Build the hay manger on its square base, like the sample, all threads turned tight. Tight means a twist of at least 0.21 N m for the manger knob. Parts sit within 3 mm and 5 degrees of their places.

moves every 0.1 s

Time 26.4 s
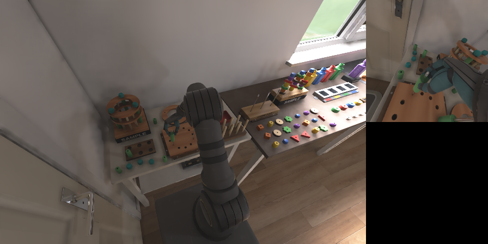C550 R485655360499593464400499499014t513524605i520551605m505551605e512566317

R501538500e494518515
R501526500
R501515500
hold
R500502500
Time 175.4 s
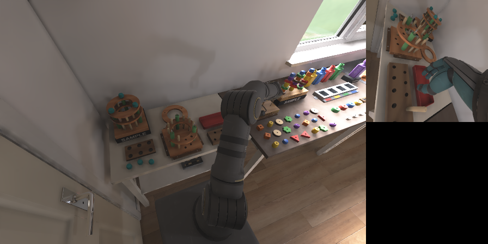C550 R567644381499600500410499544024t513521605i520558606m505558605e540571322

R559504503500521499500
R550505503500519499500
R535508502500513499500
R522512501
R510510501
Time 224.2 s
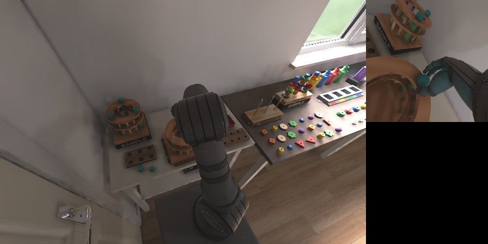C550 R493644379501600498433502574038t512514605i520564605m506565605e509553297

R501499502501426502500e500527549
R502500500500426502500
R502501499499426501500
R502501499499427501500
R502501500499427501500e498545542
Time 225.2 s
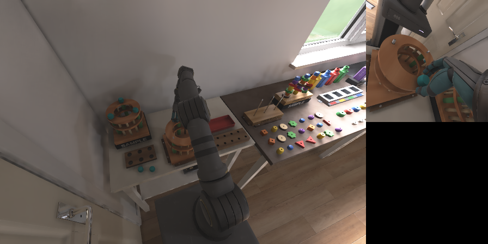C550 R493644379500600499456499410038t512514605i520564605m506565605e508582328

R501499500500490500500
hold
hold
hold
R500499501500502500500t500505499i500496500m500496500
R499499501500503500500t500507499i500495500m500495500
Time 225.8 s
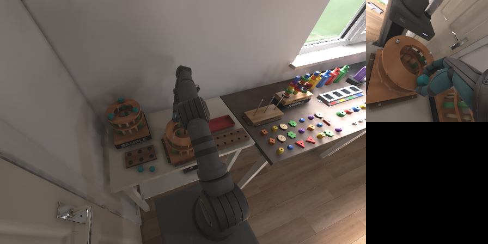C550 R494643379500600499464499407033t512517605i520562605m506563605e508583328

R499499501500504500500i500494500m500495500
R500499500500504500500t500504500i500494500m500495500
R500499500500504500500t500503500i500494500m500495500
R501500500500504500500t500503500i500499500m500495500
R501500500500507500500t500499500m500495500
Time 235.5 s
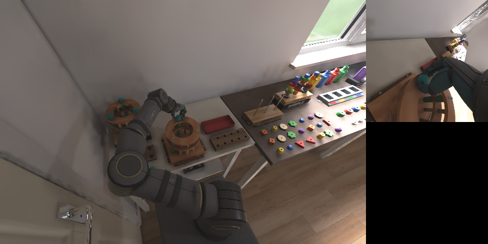C550 R493644379498600499586502551021t512523604i520555605m506556605e466591286

R501499500499570498500
R501499499499564498500t502509498
R501499499499554498500t501506498i499496499m500495498
R501499499499537499500t500502500i500499500m500498500
R501499500499521500500t500499500i500501500m500501500
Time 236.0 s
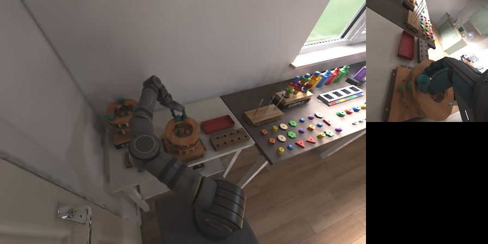C550 R493644379500600500595500470021t512523604i520556605m506557606e472599306

R501499500499508500500t500499500i500501500m500502500
R501499500500497500500t500498500i500502500
R501499500500481500500t500498500i500502500m500502500e489499482
R501499500500464501500t500494500i500506500m500506500
R500499500500447501500i500506500e477492450
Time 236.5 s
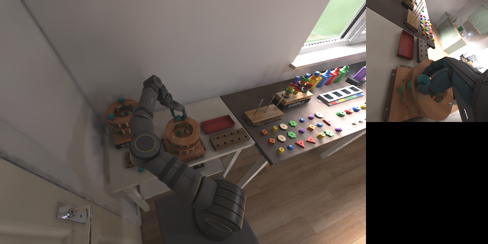C550 R493644379500600499596500474027t512520604i520559605m506560606e471599304

R500499500500436500500t501495500
R501499499501430500500
R501499499501428500500
R502500499501427500500
R502500500501428499500
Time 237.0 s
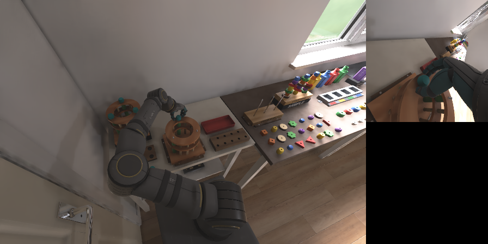C550 R493644379498600499573502568037t513514604i520564605m506565606e468586283

R503502500501430499500
R503502500501432499500
R502501500501437500500e602427529
R500497501502443501500m499500500
R498495501502445501500e576474526
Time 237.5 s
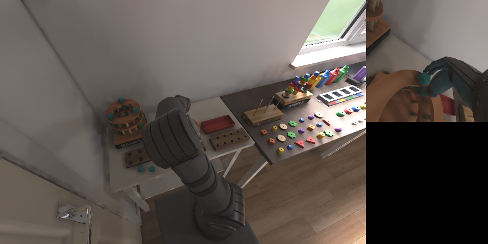C550 R494645379500600497490503599037t513514604i520564605m505563605e499554289

R498494502502441501500m500502501
R499494503502435501500m500503501
R500495503502429502500m500501500
R500497503501427503500
R500499502500426502500
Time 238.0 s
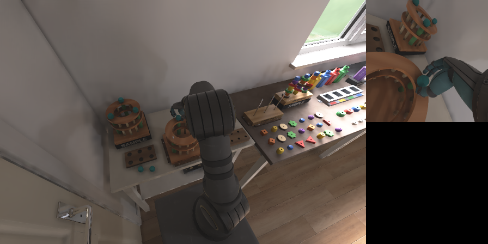C550 R493643379501600500416501554038t513514604i520564605m505565605e513554302

R501501501499426501500e497535551
R502501500499427501500
R502501499499427501500
R502501499499427501500
R501501499499428500500
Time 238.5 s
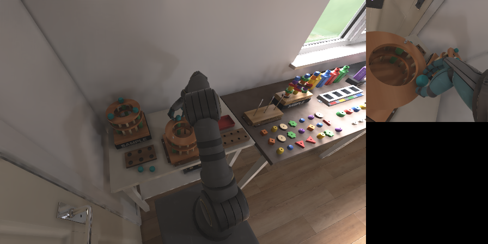C550 R493643379500600500407500464038t513514604i520564605m505565605e512570321

R501500500499435500500e490544528
R501499500499444500500
R500499500500463500500
R500500500500480500500
hold
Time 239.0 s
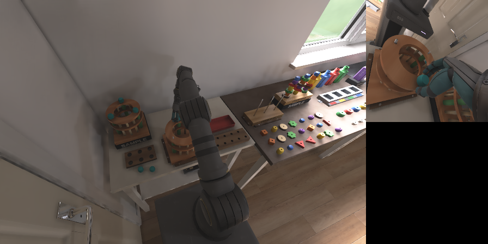C550 R493644379500600500461500408038t513514604i520564605m505565605e509583328

hold
hold
hold
R500499500500501500500t500505500i500495500m500495500
R500499500500503500500
R500499500500504500500i500495500m500495500
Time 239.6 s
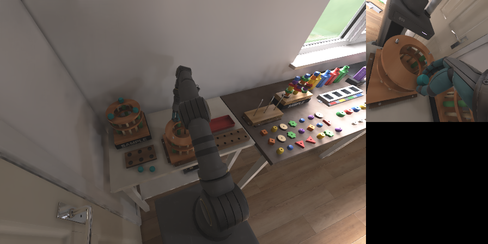C550 R493644379500600500462500407030t513518604i520560605m505561605e509583329

R501499500500504500500t500504500i500495500m500495500
R501499500500504500500i500495500m500495500
R501500500500504500500t500503500i500495500m500495500
R500500500500507500500t500504500i499500500
R501500500500511500500t500499500i499498499m500499499
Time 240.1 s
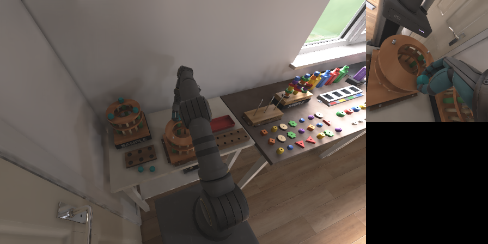C550 R493644379500600500456500410023t513521605i520557606m505556606e509582328

R501500500500523500500t500504499i499496499m500497499
R501500500500536500500t501508498i500493499m500495498
R500500500500551500500
R500499500500561500500t502508499e505462473
R501499500500567500500t502509498i499494498m500496498
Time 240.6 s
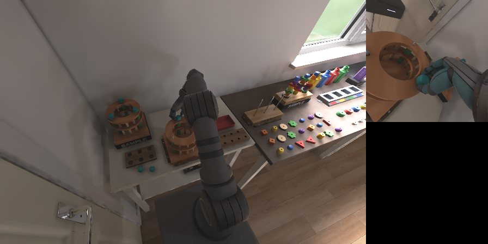C550 R493644379500600500413500451020t512521604i521555606m505554605e512572323

R501499500500570500500m500496499
R501499500500571500500t503510498
R501499500500571500500t503512497m500496499
R501499500500571500500i498494498
R501499499500570500500e499474454
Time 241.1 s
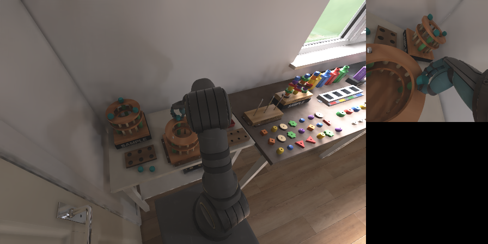C550 R493644379500600499412501547020t512522604i520554605m505554605e513557306

R501499499500568500500
R501500499500565499500
R501501499500560499500
R500501499500556499500
R500501500501554500500t504510498i499491498m500494498e426524470
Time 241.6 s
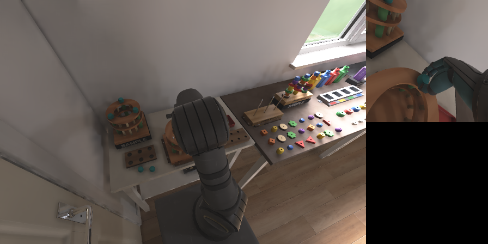C550 R493644379500600498473502596019t512523604i520556605m505555605e507552291

R500500501501556499500
R498497501502559498500
R497496501502564497500
R497496501501567497500
R497497501501569498500
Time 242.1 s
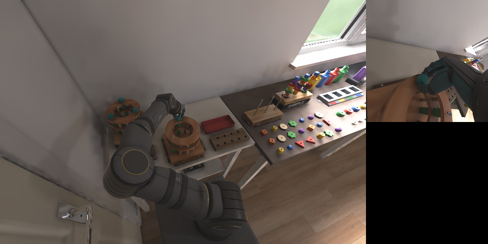C550 R494644379498600499555502584019t513522604i521555606m505554605e471578281

R498498501500570498500
R499498501500571497500
R499499501499571497500
R500498501499566497500e517525560
R500498501498559498500t504509497i499493498m500496498
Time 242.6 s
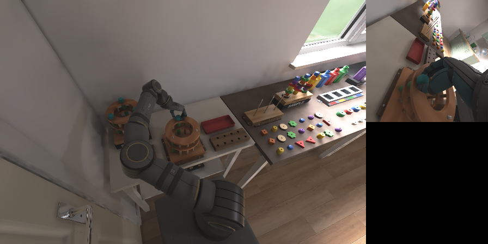C550 R493644379499600501600501492019t512523604i521555606m505555605e468597298

R501498500498542499500t502504499i499497499m500498499
R501498500498525499500t500499500i500501500m500501500
Rt500498500
R501499500499501499500t500498500i500501500m500501500
R501501500499486500500t500498500i500502500m500501500
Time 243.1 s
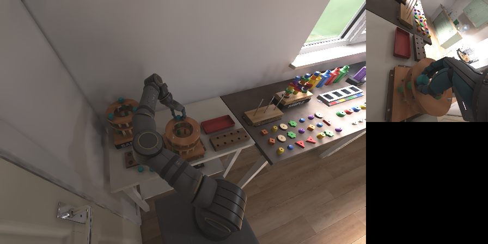C550 R493643379500600500593500464024t511520604i521557606m505557606e473599308

R500501500500469500500t501496500i500505499m500504499e484497473
R500500500500452500500t501493500i500508499m500508499
R500499499500439500500t501495500i499506500e478488443
R501499499500431500500t501497500m500504500
R502499499501428499500
